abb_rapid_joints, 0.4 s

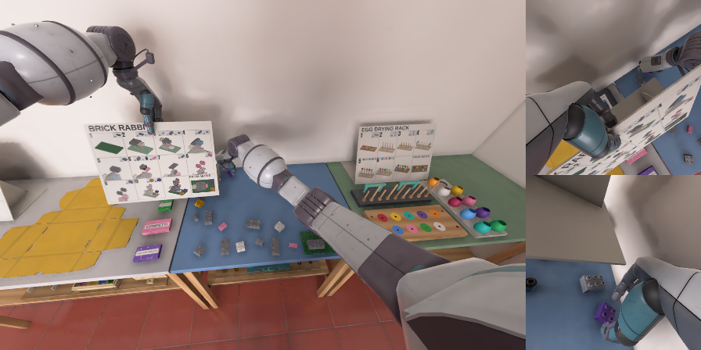R joints 67 12 -36 56 36 -56 -20, 941 -86 38, 12 -14 -98, 79 62 0, 27, tips 21 25 153, 22 91 155, 9 54 93. L joints 113 23 -88 54 91 -95 17, 849 162 384, -58 14 -80, -78 19 60, 0, tips 21 -49 152, 30 -67 153, 5 -65 154. Torso joints 515. Base. Camera 169 -26 711, 69 -23 -69, -32 -95 0
T_ROB_R: MoveAbsJ [66.8,11.8,-36.5,56.3,36.0,-56.0,-20.4], vmax, fine, tool0;
T_ROB_R: g_MoveTo 27.1;
T_ROB_R: Set_thumb [21.3,25.2,153.3];
T_ROB_R: Set_index [22.2,91.2,154.6];
T_ROB_R: Set_middle [8.6,54.3,92.9];
T_ROB_L: MoveAbsJ [113.0,23.3,-88.2,54.0,91.5,-95.3,17.0], vmax, fine, tool0;
T_ROB_L: g_MoveTo 0.0;
T_ROB_L: Set_thumb [21.0,-48.5,152.4];
T_ROB_L: Set_index [29.5,-67.0,153.0];
T_ROB_L: Set_middle [4.8,-65.3,153.7];
Set_torso [514.6];
Set_base [0.0,0.0,0.0];

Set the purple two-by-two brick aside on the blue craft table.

T_ROB_R: MoveAbsJ [66.3,11.6,-36.5,55.1,36.0,-54.6,-20.9], vmax, fine, tool0;
T_ROB_R: g_MoveTo 0.0;
T_ROB_R: Set_thumb [21.4,41.2,153.3];
T_ROB_R: Set_index [23.5,76.0,154.7];
T_ROB_R: Set_middle [8.5,54.3,93.7];
T_ROB_L: MoveAbsJ [113.1,23.2,-88.2,53.8,91.5,-95.5,17.0], vmax, fine, tool0;
T_ROB_L: g_MoveTo 0.4;
T_ROB_L: Set_thumb [20.2,-73.6,141.4];
T_ROB_L: Set_index [29.6,-52.3,146.9];
T_ROB_L: Set_middle [6.6,-52.4,146.8];
